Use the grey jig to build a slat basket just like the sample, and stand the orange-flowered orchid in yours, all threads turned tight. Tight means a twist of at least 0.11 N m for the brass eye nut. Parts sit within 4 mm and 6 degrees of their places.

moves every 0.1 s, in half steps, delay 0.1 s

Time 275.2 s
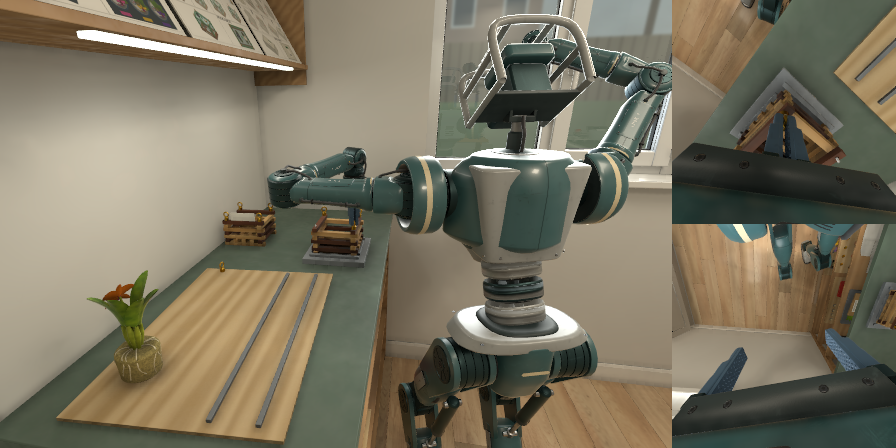C519 R639525535500600500401500488110e700498502 L514602538500600500400500490005e468555479

L500498500498602500522
L500498500500526500500
L500500500500442500500
L500502500500398500500
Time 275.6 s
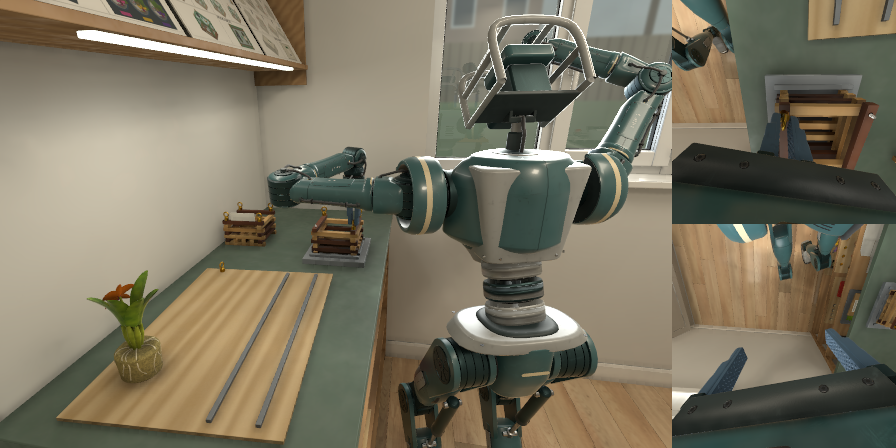C519 R639525535500600500401500488110e700498502 L514602538500600500405500531021e468556479

L500500500500390500500
L500500500502390500500e500494498
L500500500502390500500
L500500500500390500500
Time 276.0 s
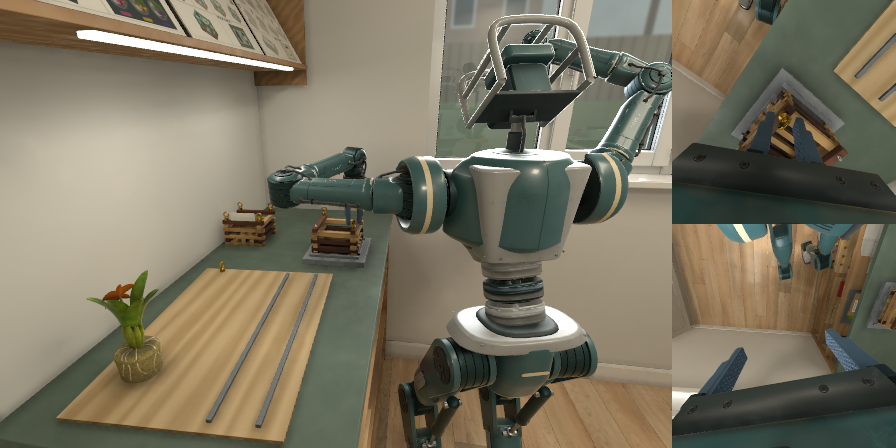C519 R639525535500600500401500488110e700497502 L514602538500600500411500454027e468555479

L500500500500390498500
L500500500502390500500
L500500500502388500500
Re500502500 L500500500500390500500e500494500
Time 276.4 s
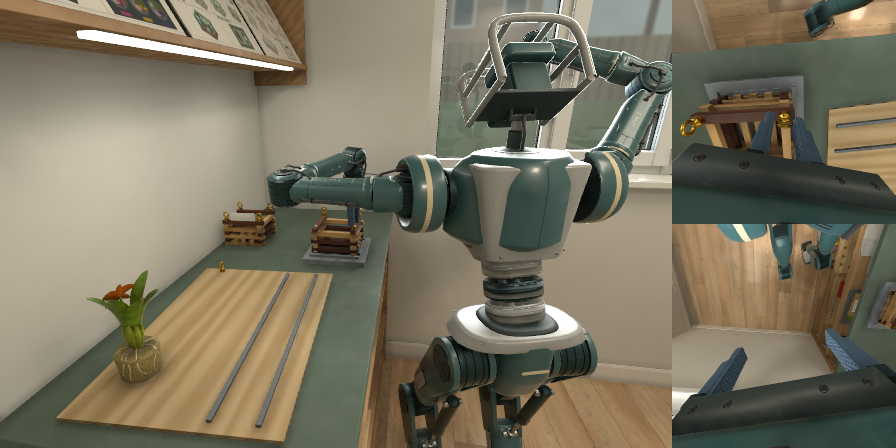C519 R639525535500600500401500488110e700497502 L514602538500600500470500404027e468556479

L500500500500390498500
L500500500502390498500
L500500500502396500479
L500500500500434500500
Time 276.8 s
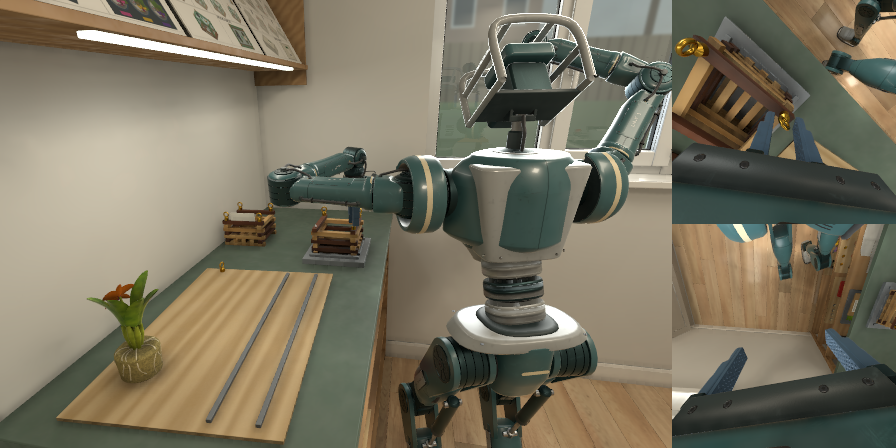C519 R639525535500600500401500488110e700498502 L514602538500600500548500412027e468555479

L500500500500482500500
L500500500500532500500
L500500500500568500500
L500500500500584500500
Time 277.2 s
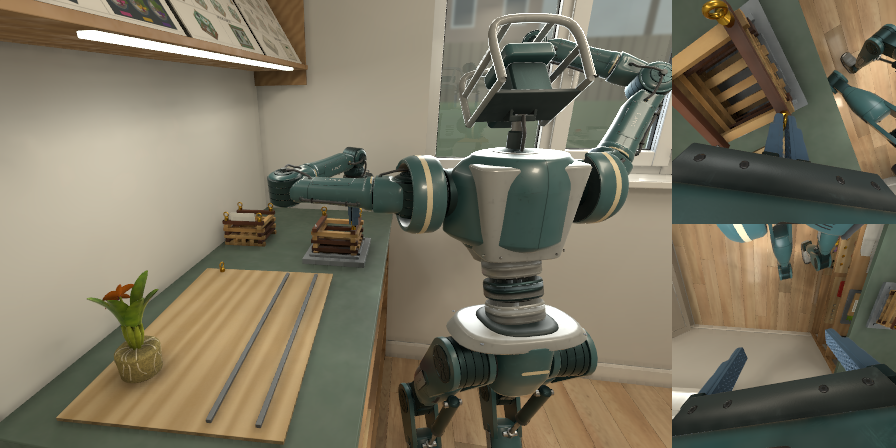C519 R639525535500600500401500488110e700498502 L514602538500600500550500414005e468556479

Re500502500 L500500500500588500500e500494500
L500500500500588502500
L500500500500582502500
L500500500498554500500
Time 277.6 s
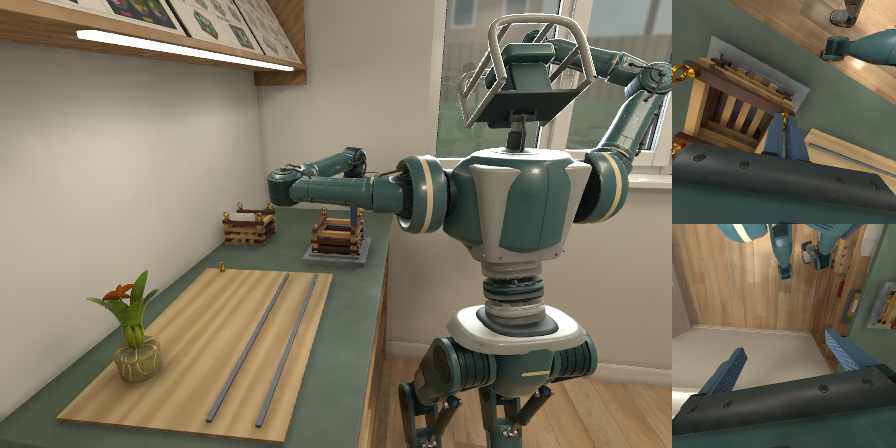C519 R639525535500600500401500488110e700498502 L514602538500600500491500400007e468555479

hold
L500500500500504500500
hold
L500500500500506500500
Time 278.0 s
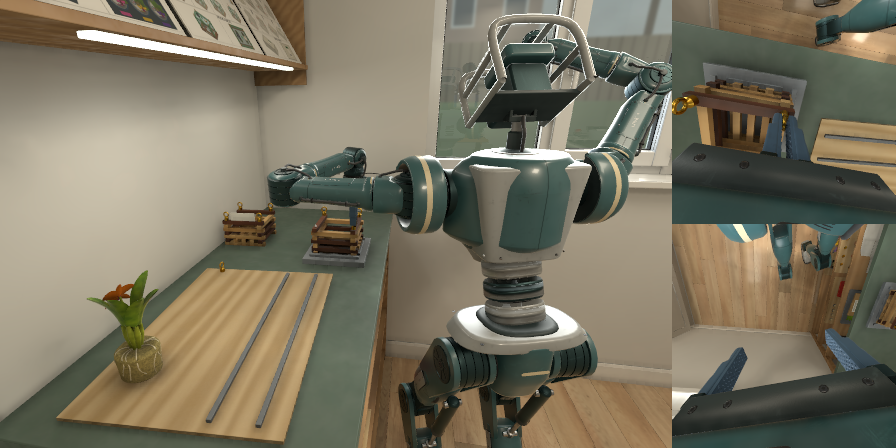C519 R639525535500600500401500488110e700498502 L514602538500600500475500403008e468555479

L502500500500536500500
L502500502500562500500
L500500502500550500500
L500500502500522500500
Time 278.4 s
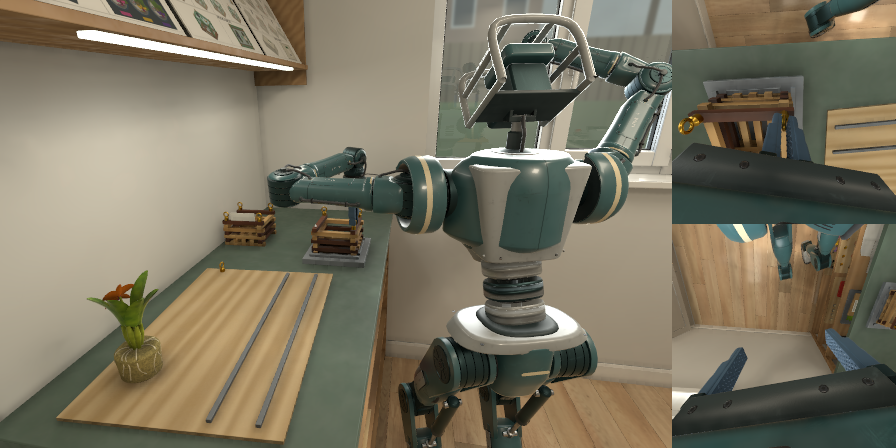C519 R639525535500600500401500488110e700498502 L514602538500600500448500415009e468556479

L500500502500506500504
hold
hold
hold
L500500502502536500500
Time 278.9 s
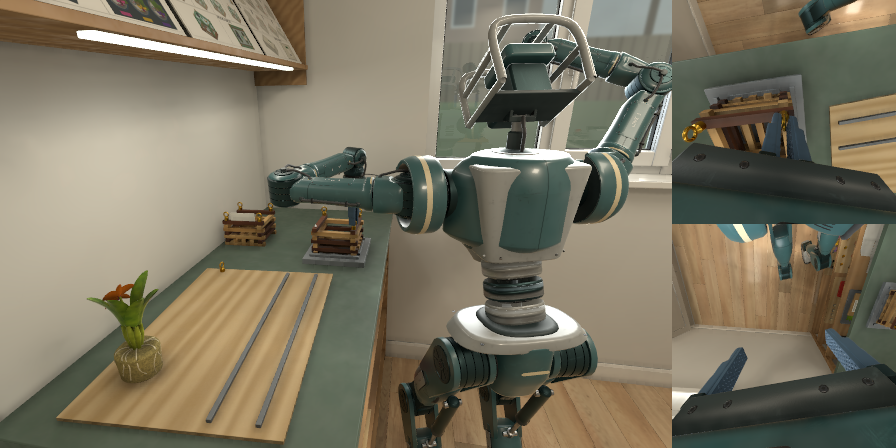C519 R639525535500600500401500488110e700498502 L514602538500600499446500416009e469556480

L500500502502564500500
L500500502500552500504
hold
L502500500500506500490
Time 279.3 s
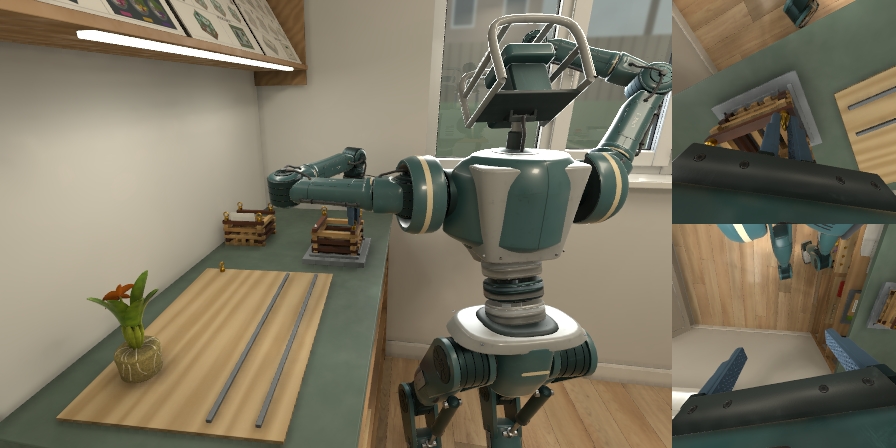C519 R639525535500600500401500488110e700498502 L514602538500600500423500436012e468556480

hold
hold
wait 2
L502500500500502500516
hold
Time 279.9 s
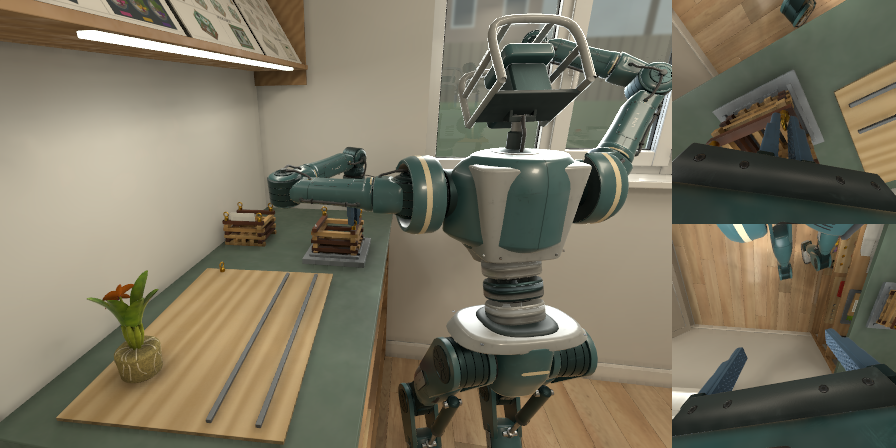C519 R639525535500600500401500488110e700498502 L514602538500600500423500436017e469556480

hold
L498500500
L498488500
L498470500
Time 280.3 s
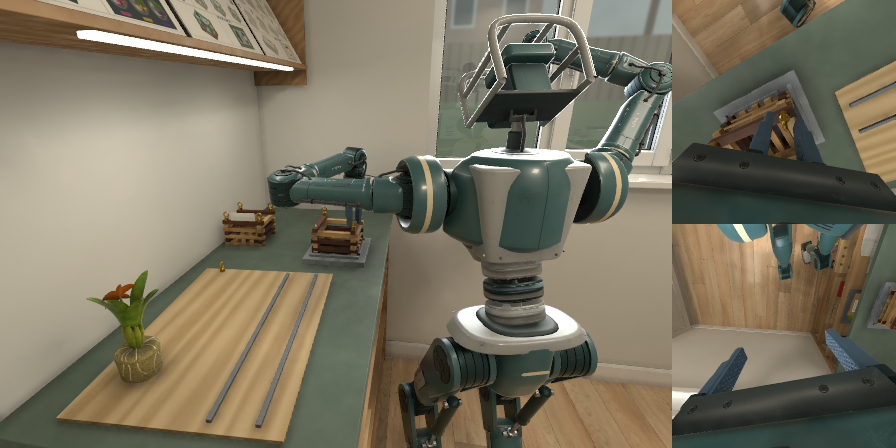C519 R639525535500600500401500488110e700498502 L514602538500600500422500437028e469556480

L484454498500490500500
L458446492500476500500
L428456486500460500500
L404478483500448500500
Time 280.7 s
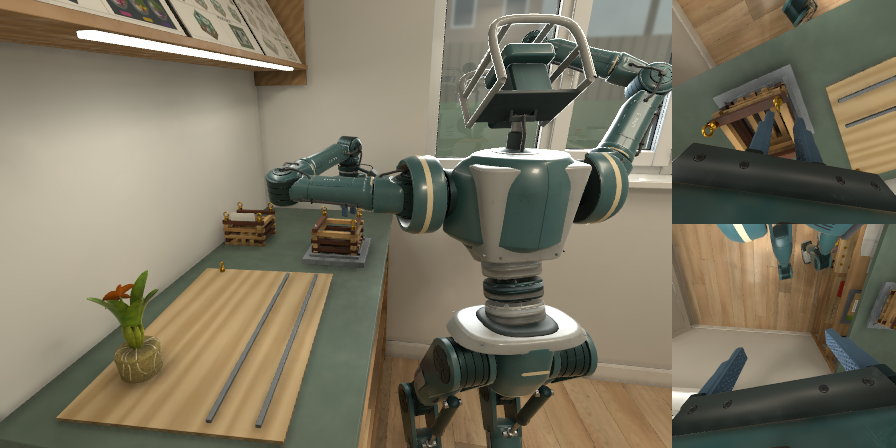C519 R639525535500600500401500488110e700498502 L506592537500600500433500425028e467554475

L394494481500440500500
L390502481500438500500
L392506481500440500500
L392510481500440500500
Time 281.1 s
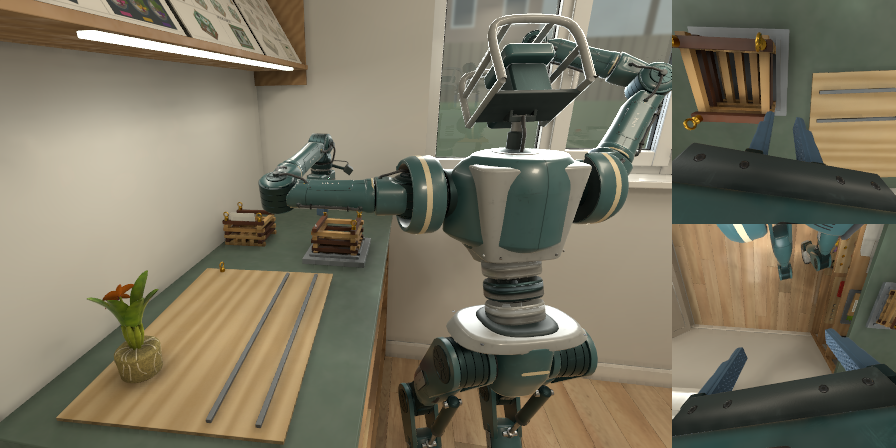C519 R639525535500600500401500488110e700498502 L483592533501600500471500404028e466555462

L392514483500440502500
L394522483500442502500
L396528483500442500500
L396532483500442500500
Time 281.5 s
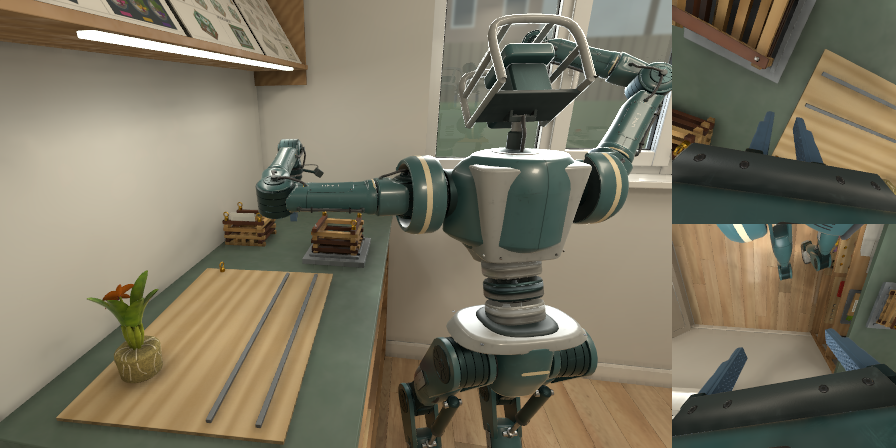C519 R639525535500600500401500488110e700498502 L461596529501600500514500401028e466555456

L396534483500444502500
L398536483500444502500
L400536483502444500500
L398536483502444500500
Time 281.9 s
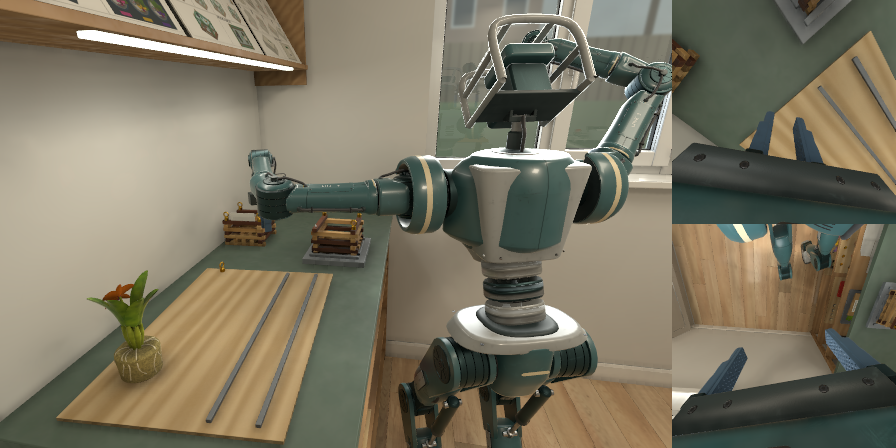C519 R639525535500600500401500488110e700498502 L439603525501600500553500415028e466556456

L396536485500442502500
L398536485498442502500
Re500502500 L404536487500446502500e502502554
Re498498494 L414538489500452500500
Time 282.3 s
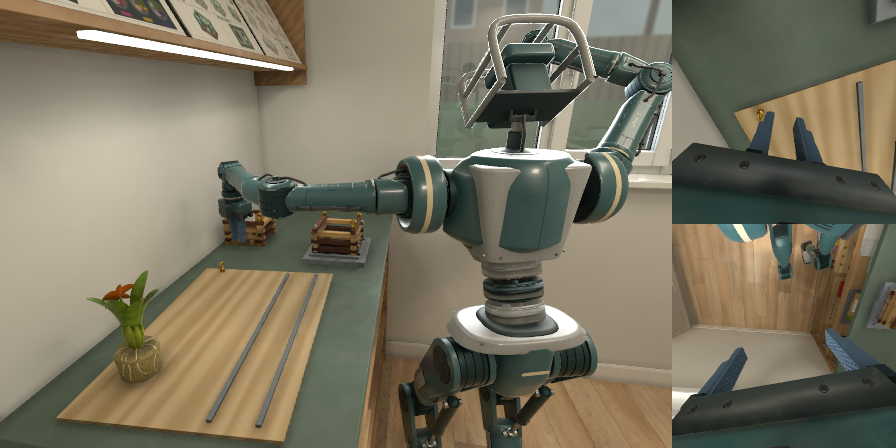C519 R639525535500600500401500488110e700498502 L418611521501600499583499444028e466557464

L426536493502460502500
L454544494500474502500
L476542498500488502500
L492526502
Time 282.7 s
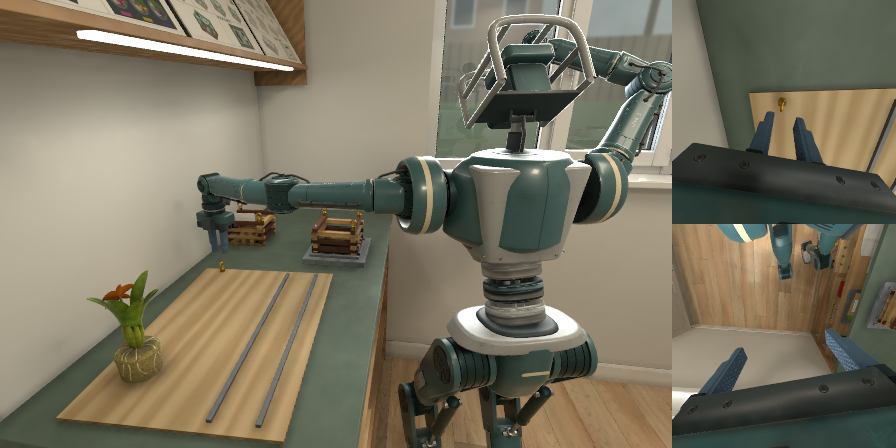C519 R639525535500600500401500488110e700498501 L407619519500600500593500463028e468559476

hold
hold
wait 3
L500500502
hold
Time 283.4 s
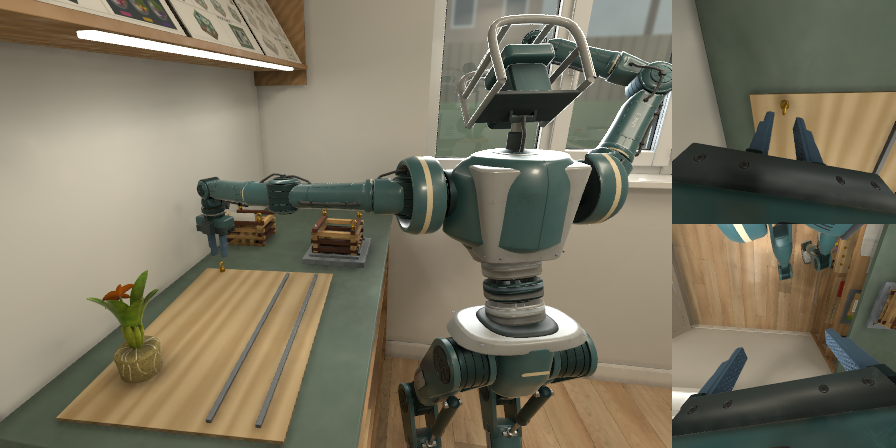C519 R639525535500600500401500488110e700498501 L407620520500600500593500463028e468559476

hold
hold
L502522502500498500494
L504544504500494500500
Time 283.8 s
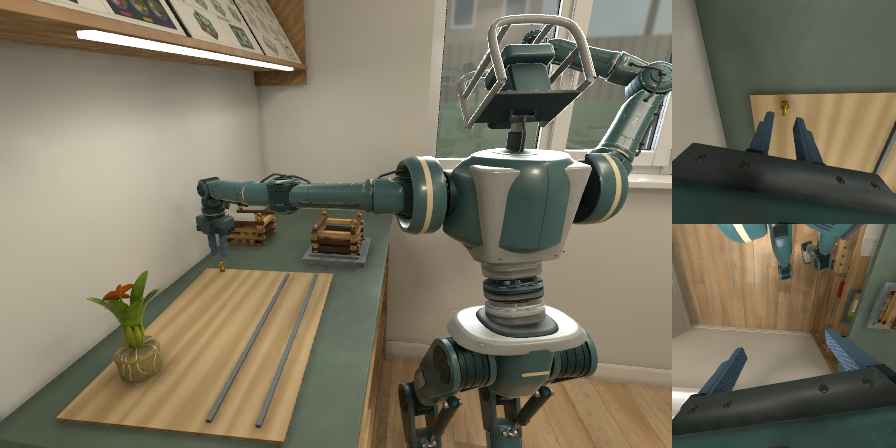C519 R639525535500600500401500488110e700498501 L407621520500600500593500463028e468560477

L502552504
L500544502500498500478
L500526500
hold
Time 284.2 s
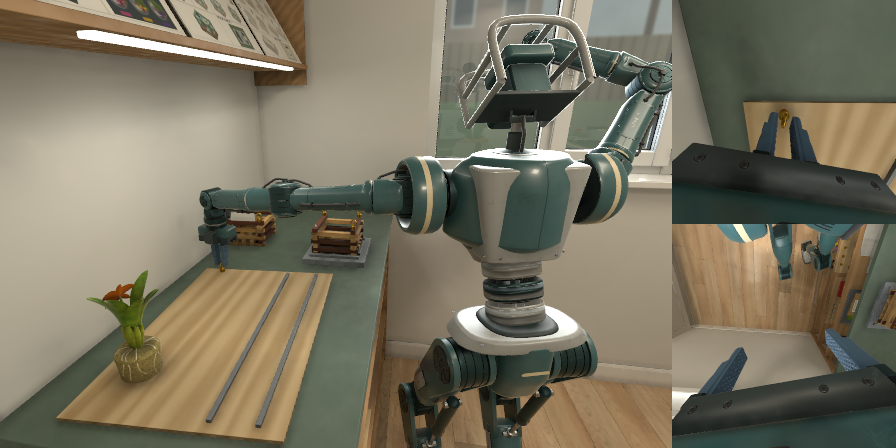C519 R639525535500600500401500488110e700498501 L407631520500600500594500466009e469564479

hold
L500496500
L500480500
L502460500500498500500
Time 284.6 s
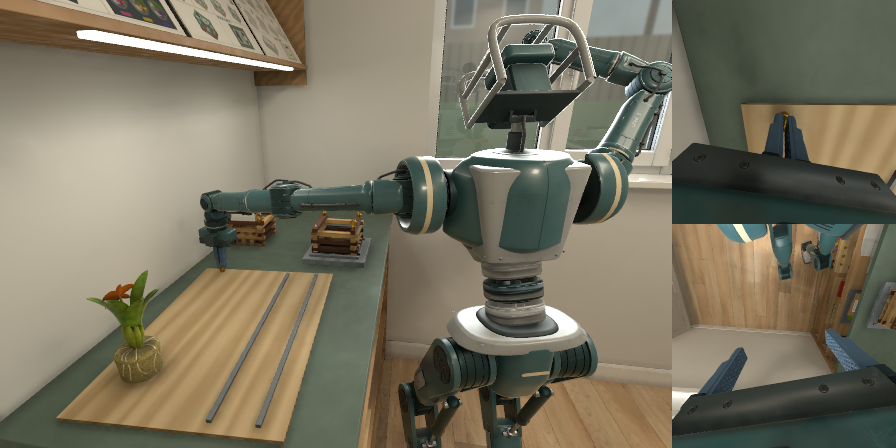C519 R639525535500600500401500488110e700498501 L407630520500600500594500466005e469563479

L514436504500486500500
L528420510500470500500
L552428518500446500500
L570446524500426500500
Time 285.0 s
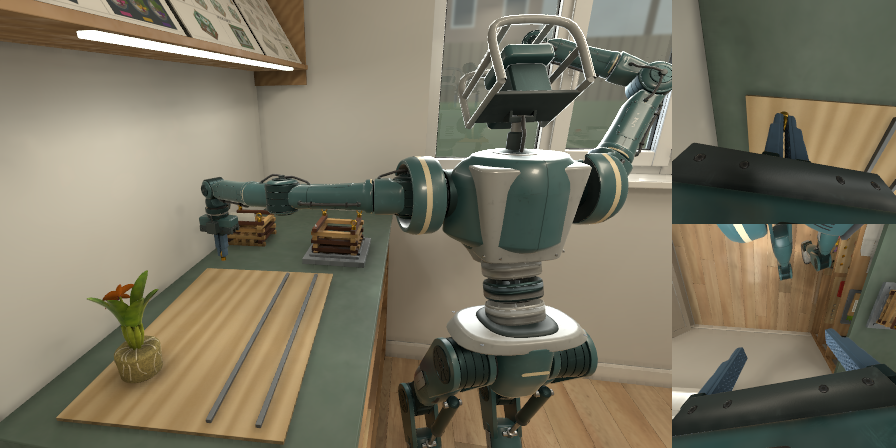C519 R639525535500600500401500488110e700498501 L411616522500600500598500480005e467557470

L582458527500412498500
L588464531500406498500
L592466533500400498500
L594466533500398500500
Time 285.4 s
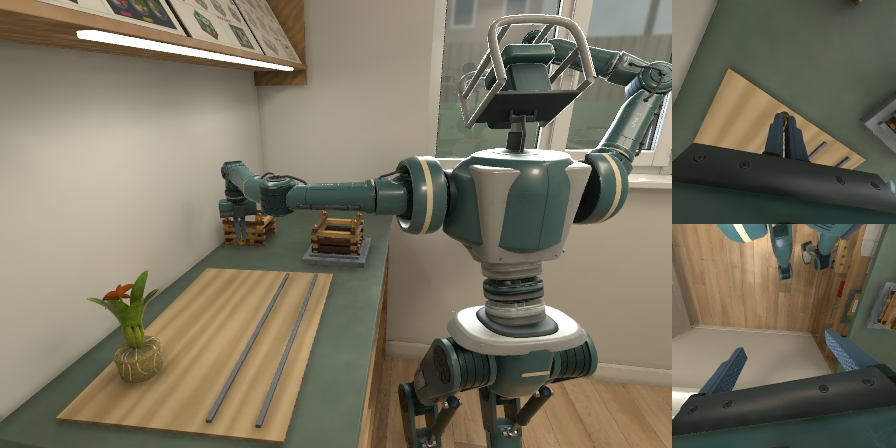C519 R639525535500600500401500488110e700498501 L428608528500600500591500542005e466556462

L596466533500398500500
L596466535500398498500
L596466535502396498500
L596468533500396498500
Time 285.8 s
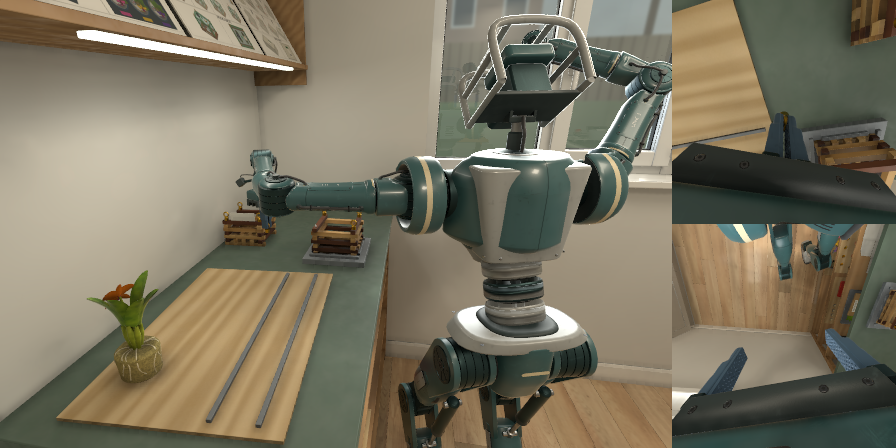C519 R639525535500600500401500488110e700498501 L448600535500600500539500592005e466556463

L596472533500396498500
Re500500500 L596480535500394498500e502490532
L596488535500396500500
L594494533500398500500
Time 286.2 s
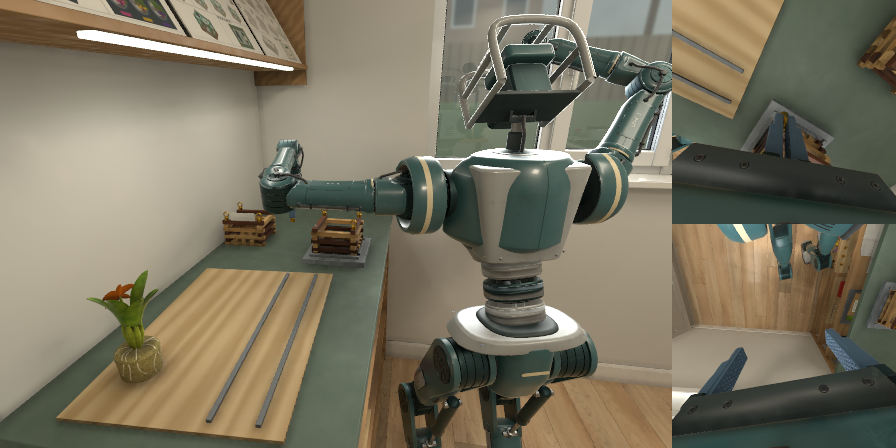C519 R639525535500600500401500488110e700498501 L469595542500600500466500594005e467554470

L578502527500414498500
L558504520502436498500
L532504512500462500500
L512502504500484500500
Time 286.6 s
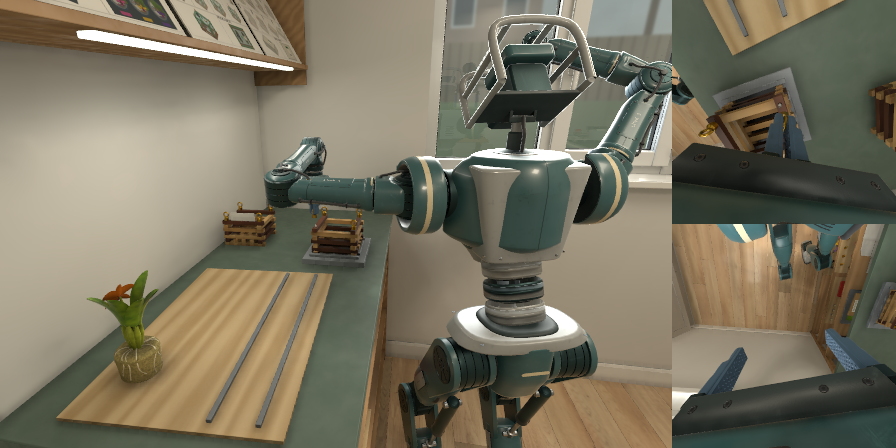C519 R639525535500600500401500488110e700498501 L484595548500600500422500562005e468554476

hold
L500500500
L500500500
L496506494500496500500
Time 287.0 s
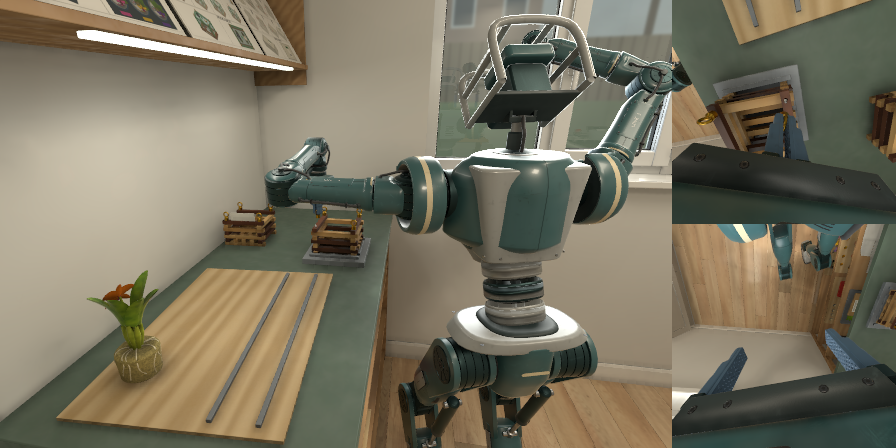C519 R639525535500600500401500488110e700498501 L484596548500600500420500559005e468554476

L488514484500488500500
L488518482500482500500
L492516488500482500500
L496514494500488500500
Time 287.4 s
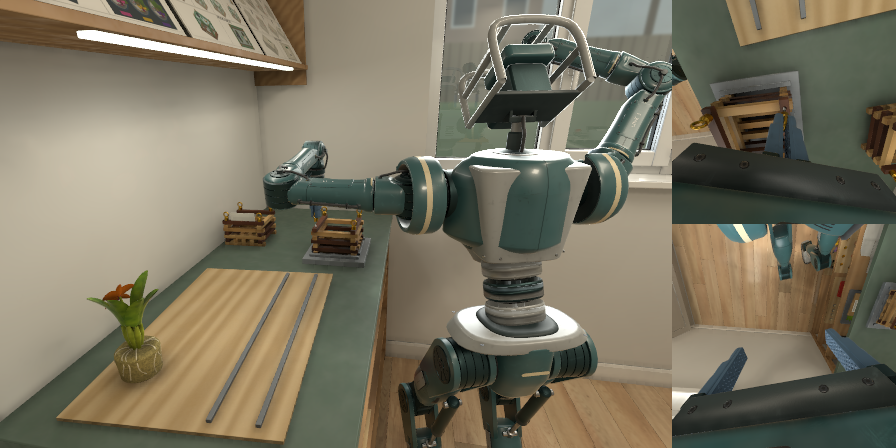C519 R639525535500600500401500488110e700498501 L482599545500600500414500550005e467555472

L498512498
L500512500
L500510500
L500510500
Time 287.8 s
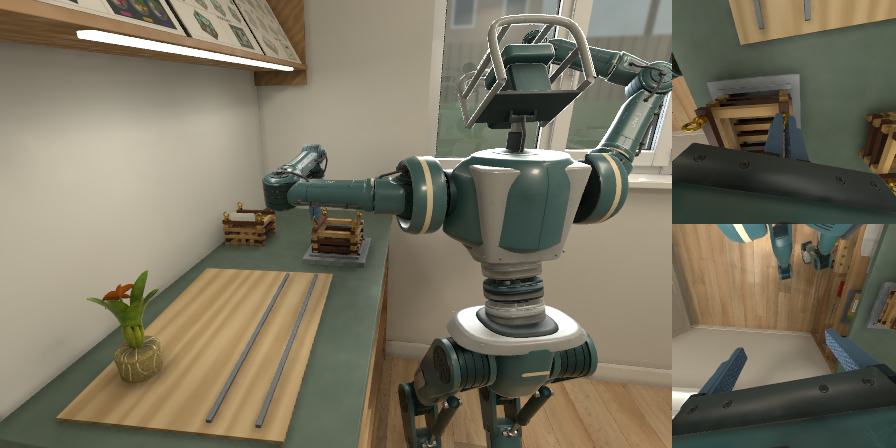C519 R639525535500600500401500488110e700498501 L482601545500600500413500549005e467555472

L500508500500502500500
L500506500500534500500
L498502500500578500500
L498502500500606500500
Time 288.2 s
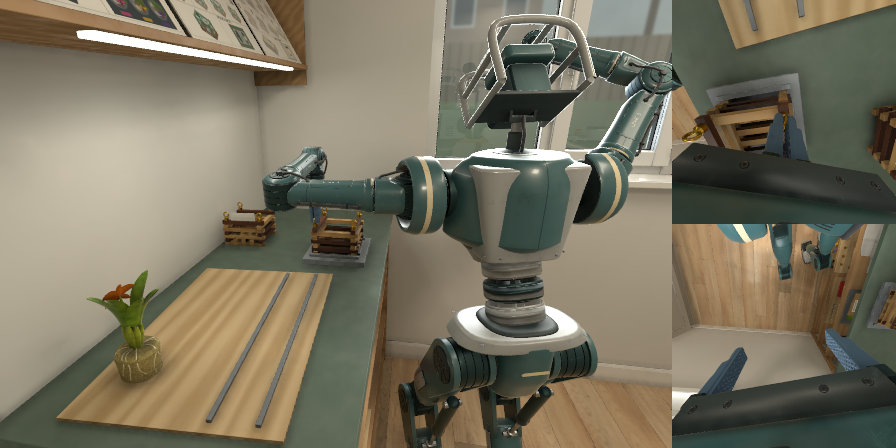C519 R639525535500600500401500488110e700498501 L482602545500600500428500570005e467556472

L498502502500614500500
L498500502500616502500e502496502
L498500502500616502500
L500500502500616500500
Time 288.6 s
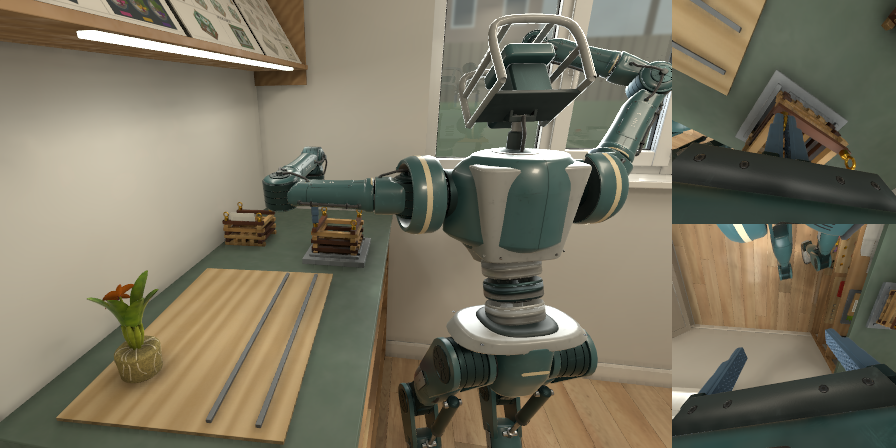C519 R639525535500600500401500488110e700497501 L482602545500600500503500600005e467555472

L500500502500616502500
L500500502500616502500
L500500502500616500500
L500500502500616500500
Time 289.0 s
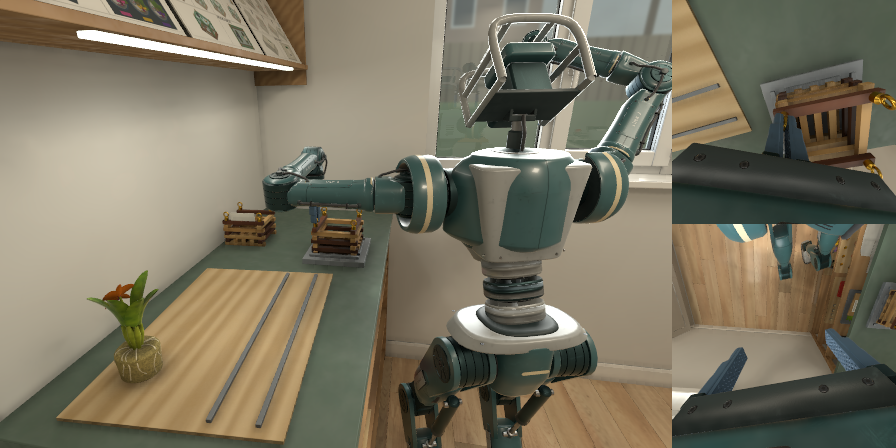C519 R639525535500600500401500488110e700497501 L482602545500600500576500565005e467556472

Re500502500 L500500502500616500500e500494500
L502500502500616500500
L502500502500616500500
L502500502500616502500
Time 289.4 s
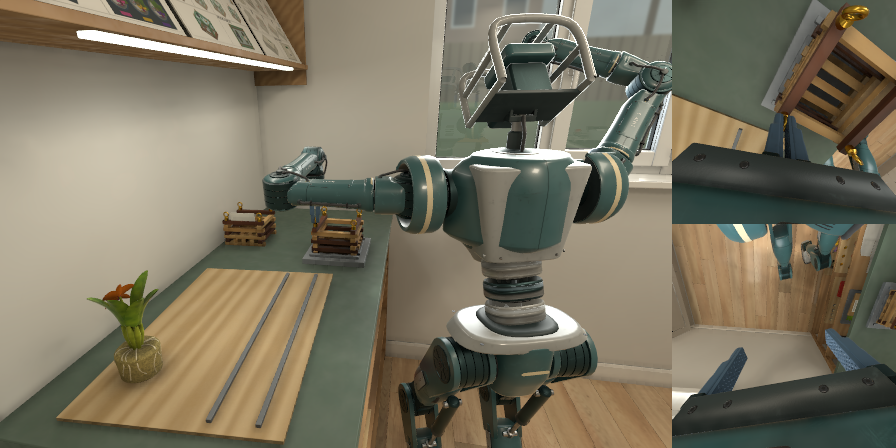C519 R639525535500600500401500488110e700497501 L482602545500600500599500487005e467556472

L502500502500616502500
L502500502500616500500
L502500500500618500500
L502500500500618500500
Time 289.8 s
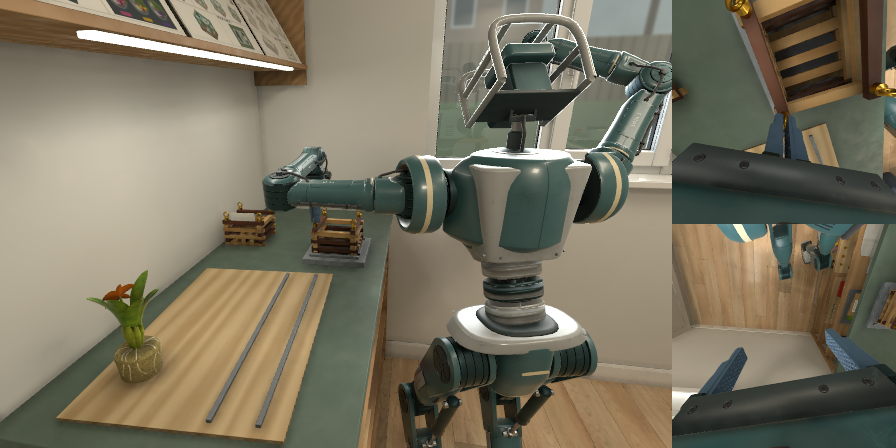C519 R639525535500600500401500488110e700497501 L482602545500600500557500418005e467556472

Re500502500 L502500500498616500500e500494500
L502500500500616502500
L502500500500616502500
L500500500500616502500
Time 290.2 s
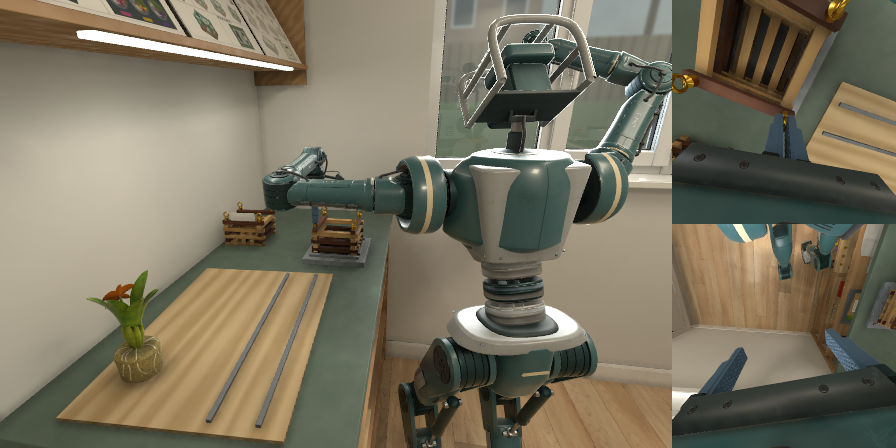C519 R639525535500600500401500488110e700498501 L482602545500600500477500403005e467555472

L500500500500616500500
L500500500500616500500
L500500500500616502500
L500500500500616502500
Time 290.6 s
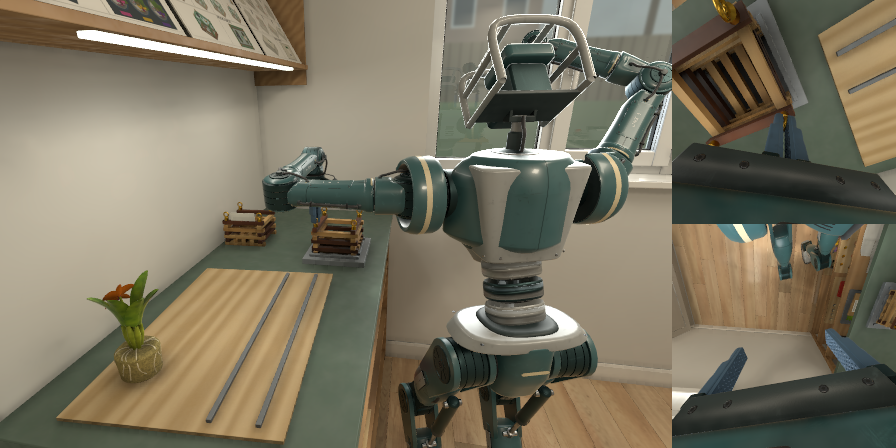C519 R639525535500600500401500488110e700498501 L482602545500600500412500452005e467556472

L500500500500616502500
L500500500500584500500
L500500500500538500500
hold
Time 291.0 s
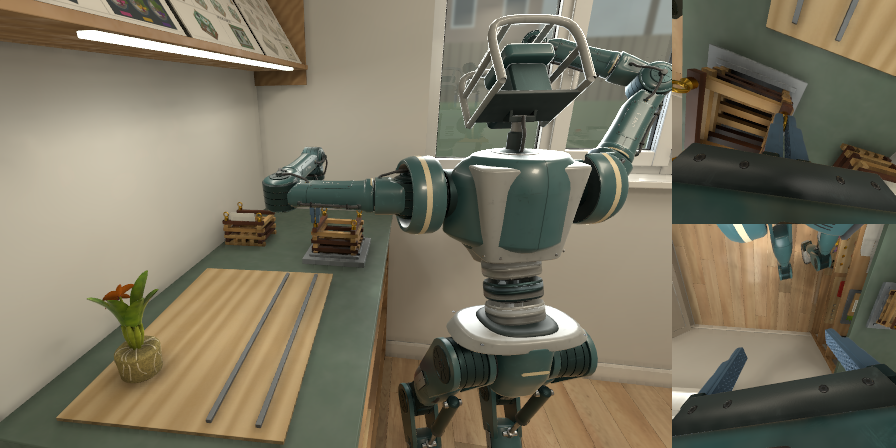C519 R639525535500600500401500488110e700498501 L482602545500600500400500509005e467556471

hold
Re498500500 L500500500500454500522e500492500
L500500500500406500500
L500500500500384500500
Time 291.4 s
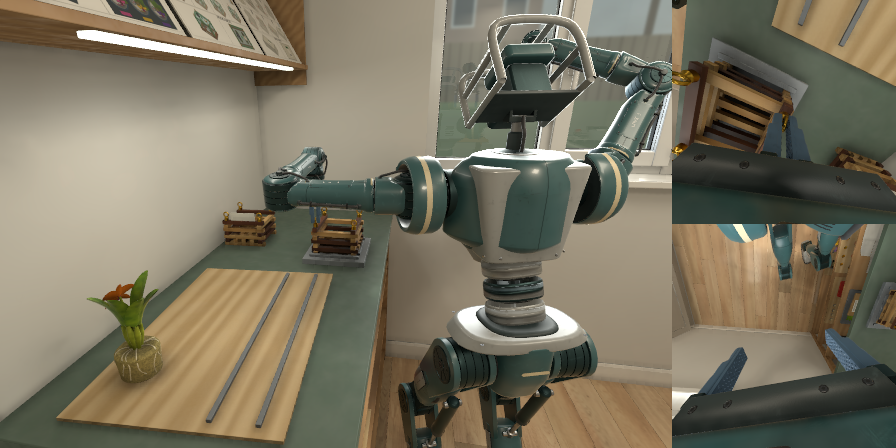C519 R639525535500600500401500488110e700498501 L482602545500600500403500477017e467555471

L500500500500384500500
L500500502500384500500
L500500502500384500500
L500502500500384500500
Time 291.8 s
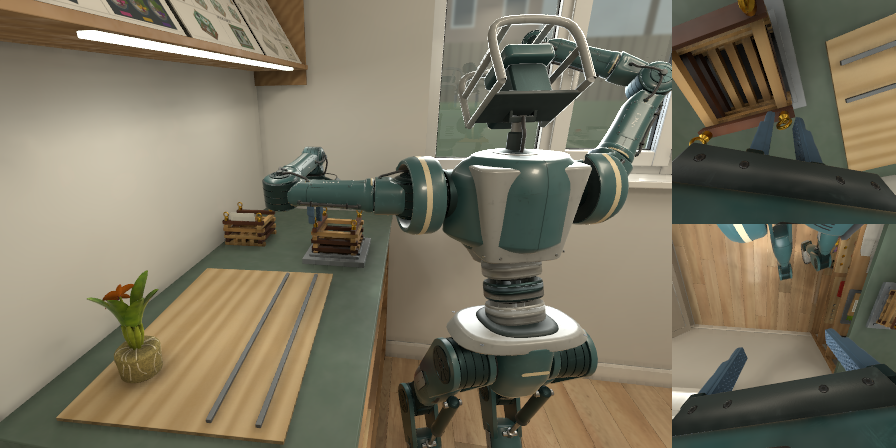C519 R639525535500600500401500488110e700498501 L482602545500600500452500412027e467556472

L500500500502384500500
L500500500502384500500
Re500500500 L500500502500384500500e500494500
L500500500500384498500
